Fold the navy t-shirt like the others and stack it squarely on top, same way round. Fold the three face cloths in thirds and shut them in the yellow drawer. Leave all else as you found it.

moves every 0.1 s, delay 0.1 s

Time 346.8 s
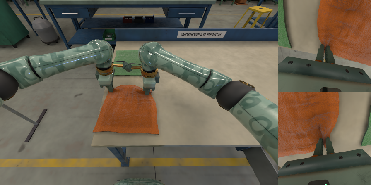C552 R512610337500600500499500600011e573565300 L467608341500600501502501400008e409550298 E500552

R500503500500500500495
hold
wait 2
R501504500500500500490
hold
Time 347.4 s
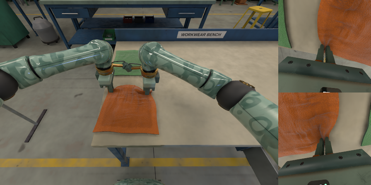C552 R512610337500600500499500600005e573565299 L467608341500600501502501400008e409550298 E500552

R500503500
hold
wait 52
L500500500
hold
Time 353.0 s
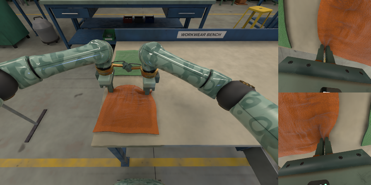C552 R512610337500600500499500600005e573565299 L467607341500600500502500400007e409550298 E500552

L500501500500500500495
hold
hold
L500500500
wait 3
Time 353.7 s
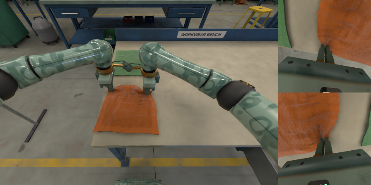C552 R512610337500600500499500600005e573565299 L467607341500600501502501400004e409550297 E500552

L500500500500500500510
L500500500500500500509
hold
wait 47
L500500500500500500493
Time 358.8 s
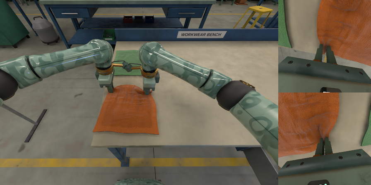C552 R512610337500600500499500600005e573565299 L467607341500600501502501400013e409550298 E500552

L500500500500500500493
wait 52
L500501500
hold
L500501500
hold
hold
R502498502 L500498501499500500500
R504492504 L500495503
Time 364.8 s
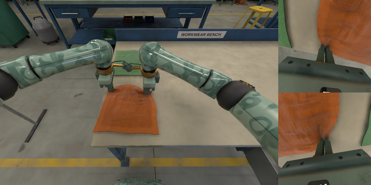C552 R512610337500600500499500600005e573565299 L467607341500600501502501400005e409550298 E500552

R505488505500499500500 L500491503
R505487505 L501488503
R507491508 L503491505
R509495511 L505496508500500501500
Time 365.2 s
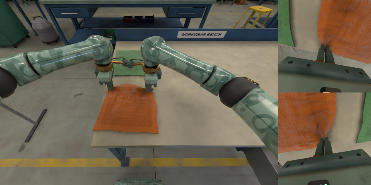C552 R514605339500600500498500600005e574562300 L467604342500600500502500400005e410547298 E500552

R510497513 L506498509
R510498513 L506498509
R509498513 L506497509
R510497513 L507497509
